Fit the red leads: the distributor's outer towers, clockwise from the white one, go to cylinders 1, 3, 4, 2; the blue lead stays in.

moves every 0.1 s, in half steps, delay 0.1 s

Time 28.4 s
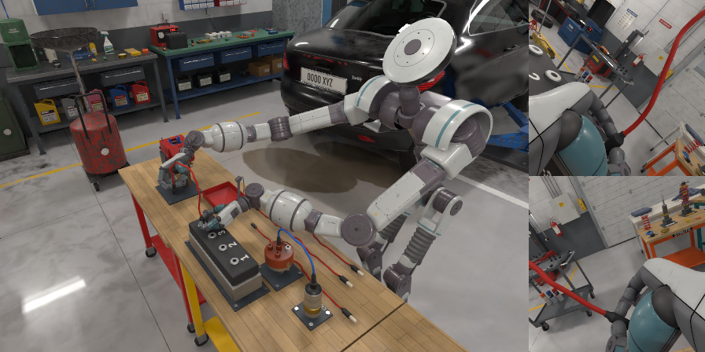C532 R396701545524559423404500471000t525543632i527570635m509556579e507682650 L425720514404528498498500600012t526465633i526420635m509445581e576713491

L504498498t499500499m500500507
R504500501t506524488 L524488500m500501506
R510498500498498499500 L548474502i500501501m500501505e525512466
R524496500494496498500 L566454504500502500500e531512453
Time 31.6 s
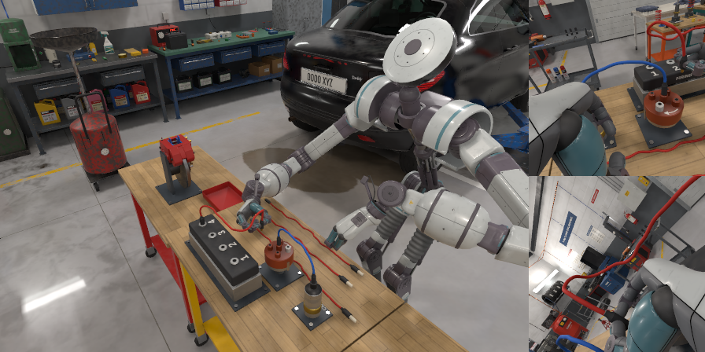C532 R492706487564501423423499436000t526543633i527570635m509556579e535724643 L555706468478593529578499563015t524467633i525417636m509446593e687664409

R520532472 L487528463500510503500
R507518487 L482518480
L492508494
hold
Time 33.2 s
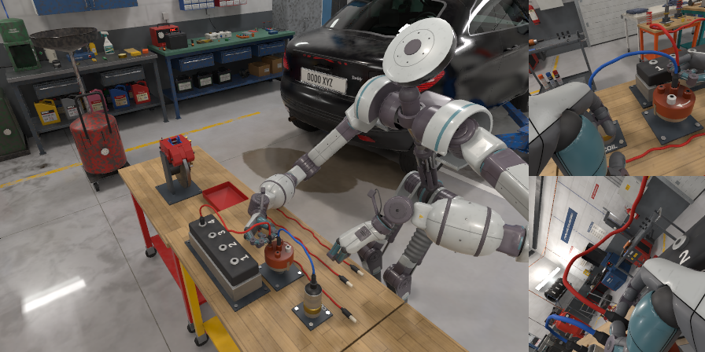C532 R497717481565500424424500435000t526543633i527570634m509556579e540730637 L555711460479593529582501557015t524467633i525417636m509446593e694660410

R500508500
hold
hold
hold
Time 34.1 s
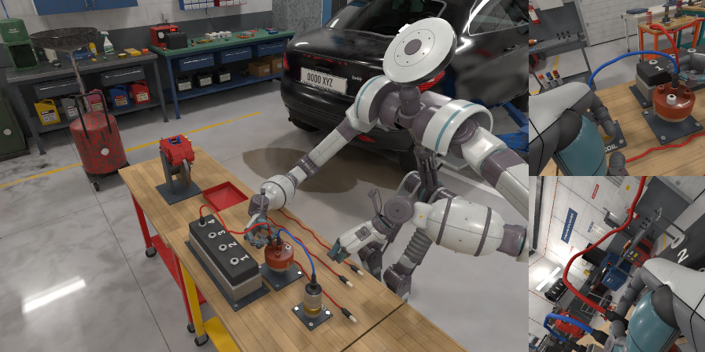C532 R497718481565500424424500435000t527543633i527570634m509556579e541731636 L556711460479593529582501557015t524467633i525417636m509446593e694660410

R502526501
R502526501t501524488
R502526501t500526485i505477485
R502516501
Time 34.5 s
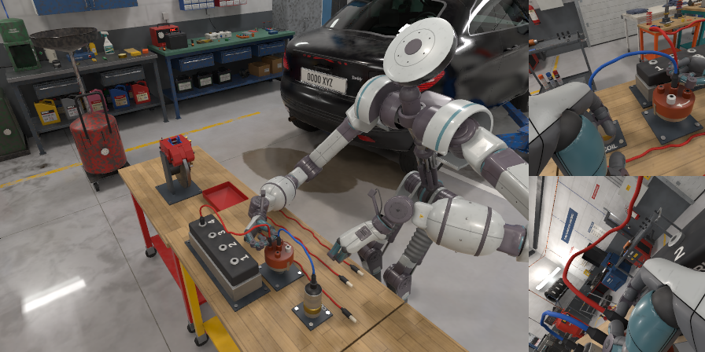C532 R497720481565500424424500435000t528543633i527570634m509556579e542732635 L556711460479593529582501557015t524467633i525417636m509446593e694660410

R502506501
R500498500
R500496500
hold
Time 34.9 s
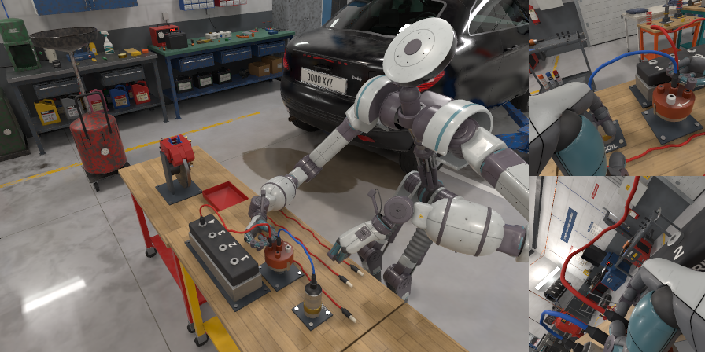C532 R497720481565500424424500435000t526543633i528570634m509556579e542732636 L555711460479593529582501557015t524467633i525417636m509446593e694660410

hold
hold
hold
R500500500
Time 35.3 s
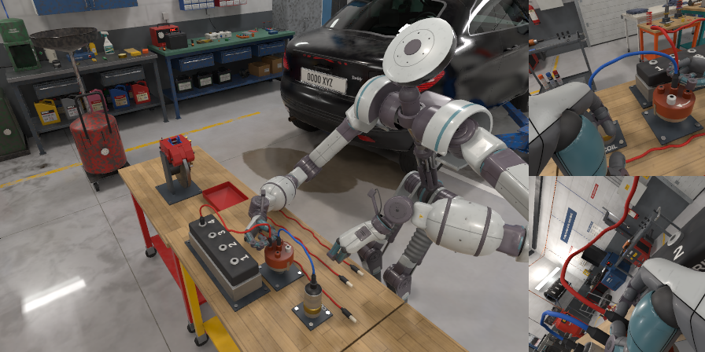C532 R497719482565500424424500435000t526543633i527570635m509556579e542732636 L555711460479593529582501557015t524467633i525417636m509446593e694660410

R500502500t502520489i504482489
Rt500507497i501493497
Rt500499500i500499500
Ri500501500
hold
Rt500500499i500501499
Rt500498499i500502499
Rt499494500i499508500m500499504
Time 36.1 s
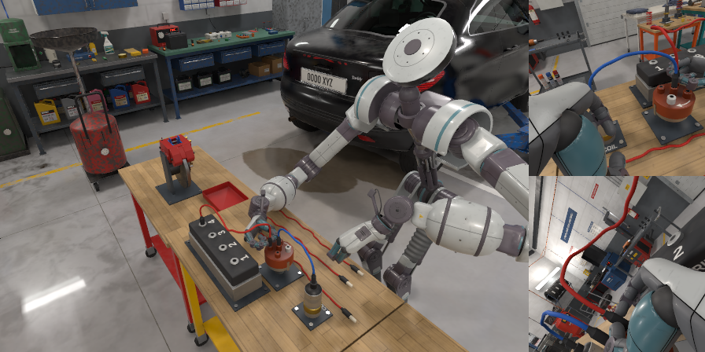C532 R497720482565500424424500435004t526540633i527573635m509556579e542732636 L555711460479593529582501557015t524467633i525417636m509446593e694660410

Rt499489502i499513500m500500507
Rt499492501i499510501m500500507
Ri499504500m500500507
Rt499499499m500499506
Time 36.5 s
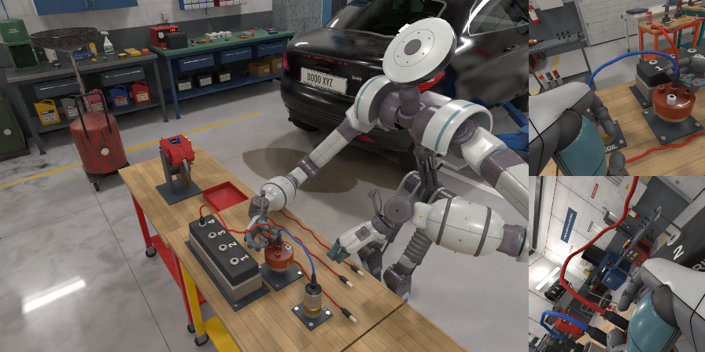C532 R497720481565500424424500435019t525531634i526585635m509555587e542732636 L555711460479593529582501557015t524467633i525417636m509446593e694660410

R498500503t499499499i500499500m500499505
R484494518t498499499
R469486537t499500500m500500502e488486523
R456470554500500503500t500502500e477474538
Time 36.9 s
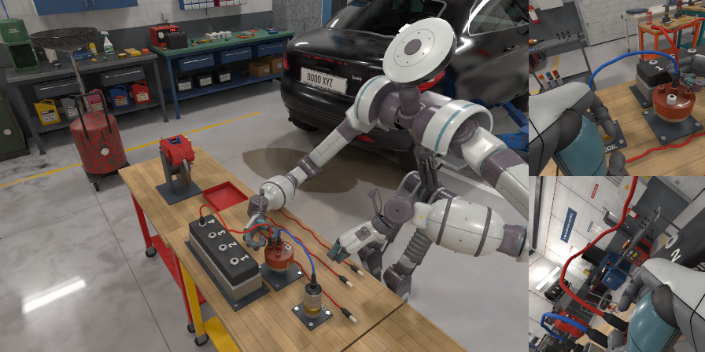C532 R494718485565500424424500435018t524530633i526584635m509554592e541731639 L555711460479593529582501557015t524467633i525417636m509446593e694660410

R451456568504500505500
R455446576508500506500
R460444582513500509500t500501500
R466454589517500514500
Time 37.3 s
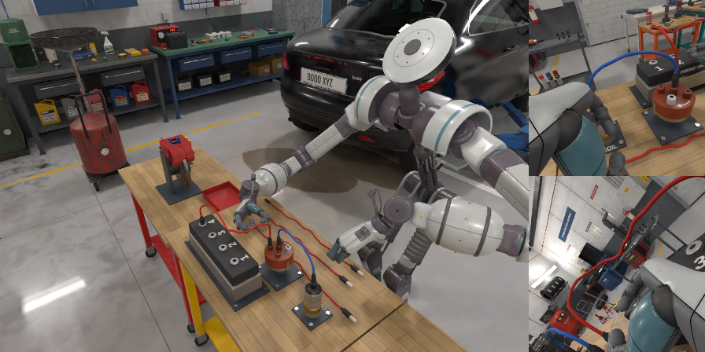C532 R485708501564508424424500435016t524532633i526584635m509554593e534721652 L555711460479593529582501557015t524467633i525417636m509446593e694660410

R469464594520502520500e473424592
R471476598523502519500e481420595
R472482601525502520500e489422591
R473490602525502520500e495426585
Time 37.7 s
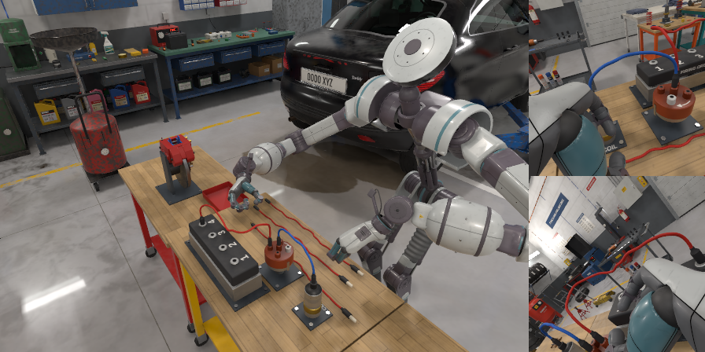C532 R478704522560529426422500437016t524533633i526584635m509554593e531705672 L555711460479593529582501557015t524467633i525417636m509446593e694660410

R473490599525502520500e500424582
R473492599526502519500
R473494599526502519500
R475496600523502519500
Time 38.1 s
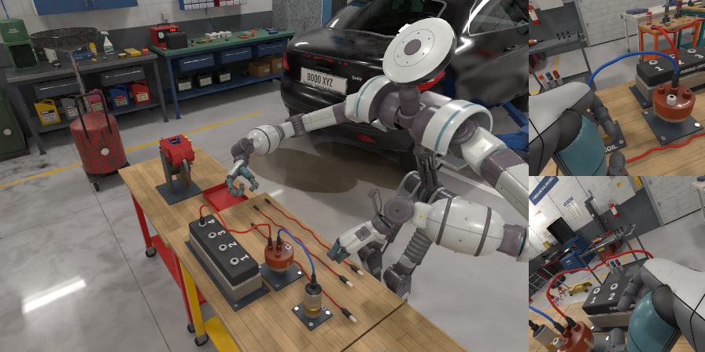C532 R473703541554548431421500439016t524533633i526584635m509554593e531692685 L555711460479593529582501557015t524467633i525417636m509446593e694660410

R475494600523502519500
R473494599526504519500
R474496597526504519500e519424556
R474496597524502518500e521426550
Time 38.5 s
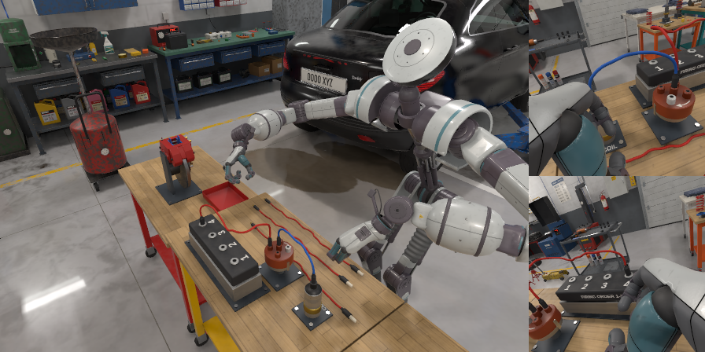C532 R466703565542569441419499441016t524533633i526584635m509554593e536673702 L555711460479593529582501557015t524467633i525417636m509446593e694660410

R471496598525502516500e525428548
R471496598525504516500
R473500596525504516500
R474502590524504518500
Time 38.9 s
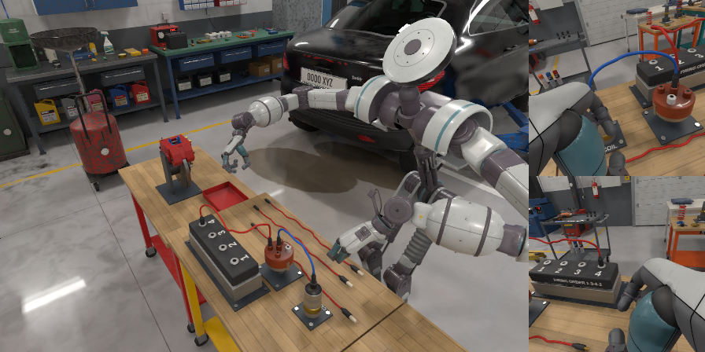C532 R460703587532583454418500443016t524533633i526584635m509554593e542658711 L555711460479593529582501557015t524467633i525417636m509446593e694660410

R477506580523504516500
R484518553519504511500
R488526526516504509500
R494520508
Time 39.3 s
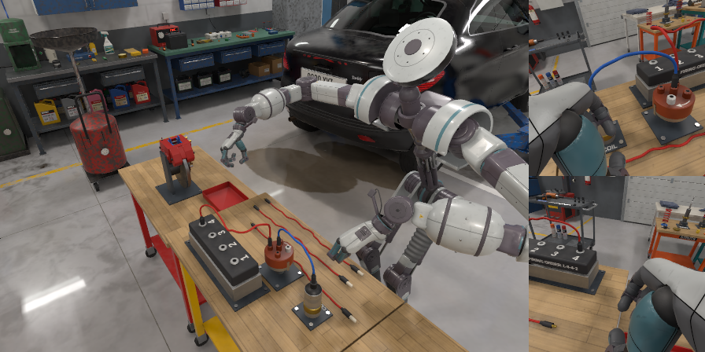C532 R456707599522591465416500446016t524533633i526584635m509554593e545651715 L556711460479593529582501557015t524467633i525417636m509446593e694660410

R499506502503502502500
hold
hold
hold
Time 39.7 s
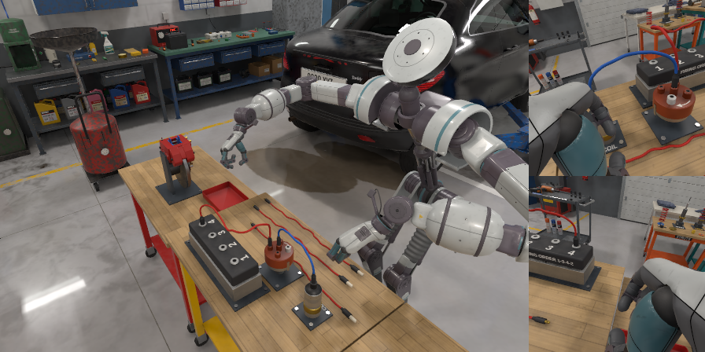C532 R456707600521592466416500446016t524533633i526584635m509554593e545651715 L555711460479593529582501557015t524467633i525417636m509446593e694660410

B498504499
B494512497
B490521495
R506494495 L506500495502500501500 B488527493
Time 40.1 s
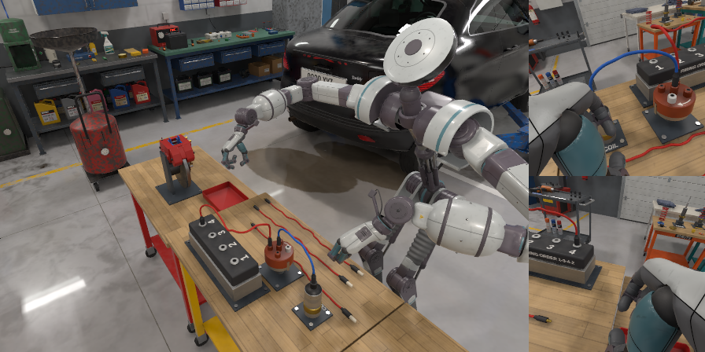C532 R459708599521592466415500447016t524533633i526584635m509554593e550651713 L558711459479593529582501557015t524467633i525417636m509446593e697660407

B486530493
L502500497 B486530493
B487528493
B490523494
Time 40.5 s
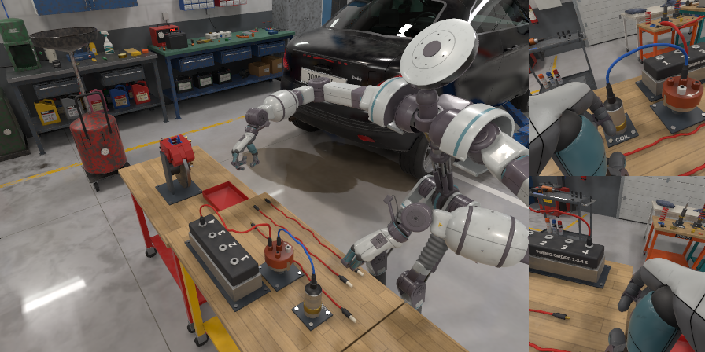C532 R472707593520592466414500449016t524533633i526584635m509554593e564651706 L567711451479593530584501555015t524467633i525417636m509446593e705660397

B493515496
B497506498
hold
hold
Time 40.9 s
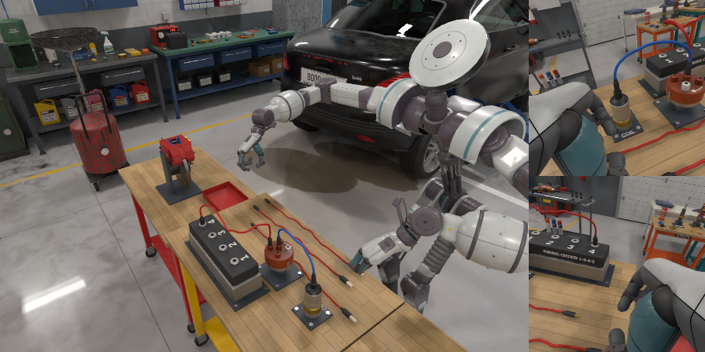C532 R476707592520592466414500450016t524533633i526584635m509554593e569651704 L570711449479593531584501554015t524467633i525417636m509446593e707660394

hold
hold
hold
hold
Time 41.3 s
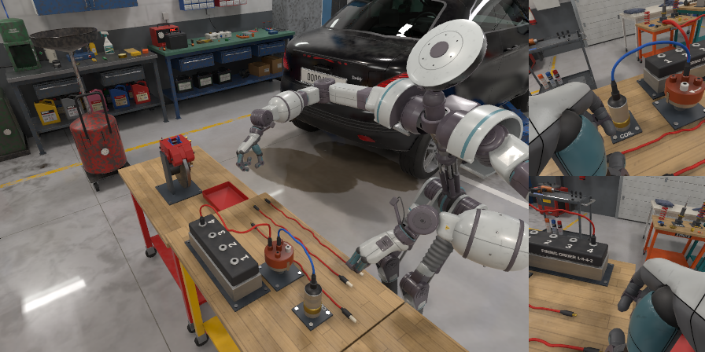C532 R475707593520592466414500450016t524533633i526584635m509554593e569651704 L569711450480593531584501554015t524467633i525417636m509446593e706660394

hold
hold
hold
R500512476505498504500 L494510491495500496500
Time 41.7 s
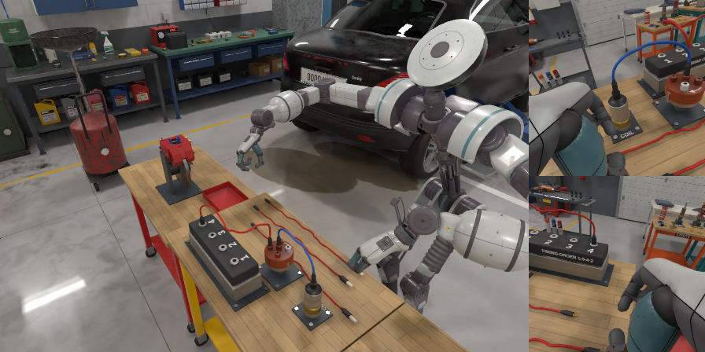C532 R475708593520592466414500450016t524533633i526584635m509554593e569651704 L569711450480593530584501554015t524467633i525417636m509446593e706660394

R502528450513498507500 L488522482490498493500
R502546422520496510500 L482534474485498489500
R500552408522494514500 L475542470482498487500
R501556400522494514500 L473546468478496486500
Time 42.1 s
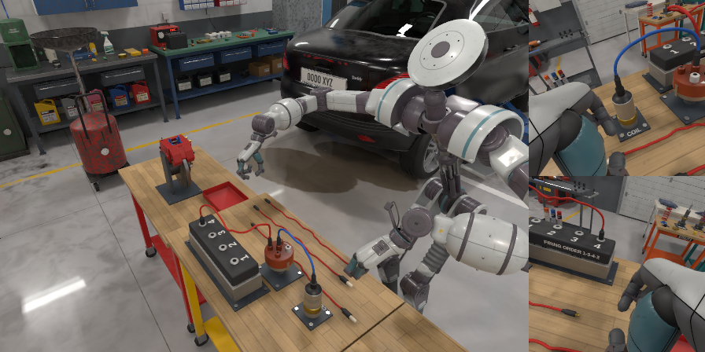C532 R475716579515596477415500447016t524533633i526584635m509554593e561666695 L566718444486597521583500555015t524467633i525417636m509446593e700666394

R503558401521494515500 L476548468478496486500
R506562403521494515500 L479554470481496486500
R505568407521494515500 L480558473482498487500
R504574419518494513500e468560428 L484566478484498491500e463532507
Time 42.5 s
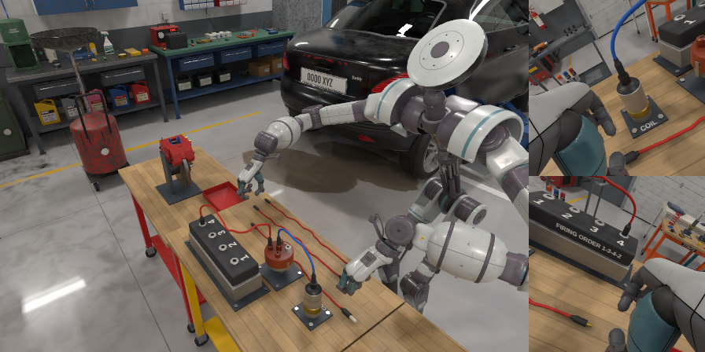C532 R475730559506600493418501443016t524533633i526584635m509554593e551684678 L562730437496600507582499557015t524467633i525417636m509446593e689675396

R504576436512494511500 L487570481486498492500
R504570461507496507500 L492564487491498496500
R502556480504498505500 L497554498495498496500
R502532494 L500530500
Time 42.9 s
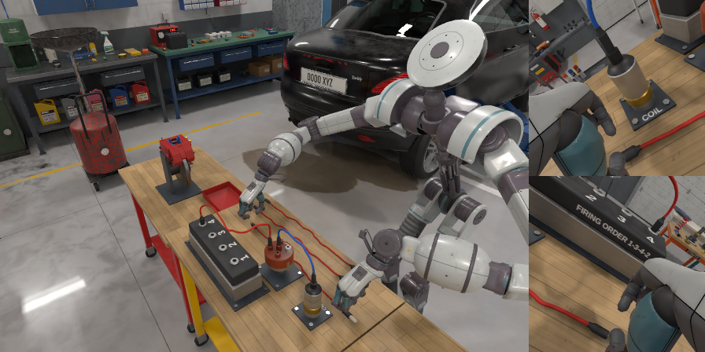C532 R476744549500600500419500441016t524533633i526584635m509554593e548693668 L560743434500600500581500559015t524467633i525417636m509446593e685681397

R501512498
L501500498
hold
hold
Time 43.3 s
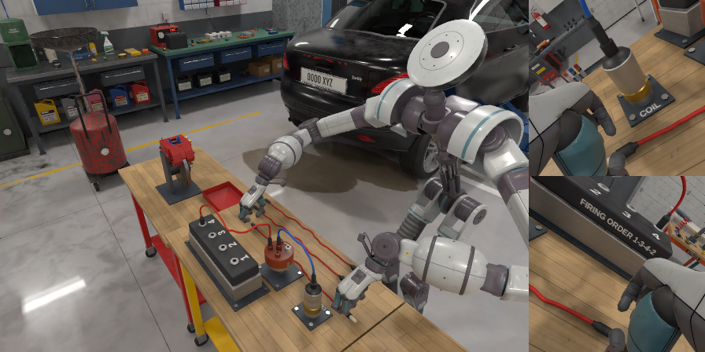C532 R476746549500600500419500441016t524533633i526584635m509554593e549694668 L560745434500600500581500559015t524467633i525417636m509446593e685681398

hold
R501518498 L494516501
R504534495500498500500 L489534502
R504546495501496498500 L492546501500502500500
R500544497 L494544501
